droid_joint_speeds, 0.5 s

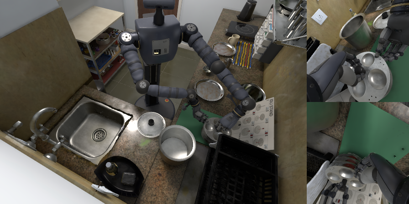R joints 65 -3 -86 69 35 -55 -132, 627 182 115, 81 55 -21, -17 -12 -98, 0, tips 15 41 123, 20 52 124, 3 53 124, -13 53 121, -28 52 109. L joints 71 20 -41 30 81 -82 -75, 699 232 148, 0 0 -100, -28 96 -1, 23, tips 20 -28 124, 25 -67 125, 4 -66 124, -10 -43 56, -22 -42 51. Torso joints 771. Base. Camera 1012 -303 1028, -56 16 -81, 26 96 1

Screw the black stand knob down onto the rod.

[0.00, 0.00, 0.00, 0.00, 0.00, 0.00, 0.00, 1.00, 0.000, 0.000, 0.000, 0.000, 0.000, 0.000, 0.000, 0.000, 0.000, 0.000, 0.000, 0.000, 0.000, 0.000, 0.000, -0.22, 0.20, 0.02, 0.59, -0.12, 0.22, 0.71, 0.70, 0.016, 0.088, 0.040, 0.007, -0.054, 0.018, -0.002, -0.043, 0.018, 0.000, 0.003, 0.001, 0.000, 0.000, 0.000, 0.000, 0.000, 0.000, 0.000]
